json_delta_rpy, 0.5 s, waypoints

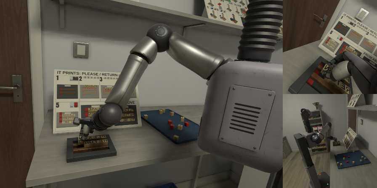R 527 33 52, 35 17 -92, 78 -59 19, 7, tips 13 26 104, 13 54 105, 5 38 53, -9 36 46. Base. Camera 74 439 379, 46 -86 -23, -86 -49 10

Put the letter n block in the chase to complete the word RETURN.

{"arm": {"position": {"x": -2.1, "y": 0.2, "z": -13.9}, "rotation": {"roll": 1.4, "pitch": 1.4, "yaw": -0.4}, "grip": 0.00, "thumb": {"thumb_x": 1.0, "thumb_y": 11.9, "thumb_z": -3.6}, "index": {"index_x": 1.4, "index_y": -11.0, "index_z": -2.9}, "middle": {"middle_x": 0.0, "middle_y": -0.5, "middle_z": 0.7}, "ring": {"ring_x": 0.5, "ring_y": -0.4, "ring_z": 0.3}}, "base": {"forward": 0.0, "left": 0.1, "turn_left": 0.0}}
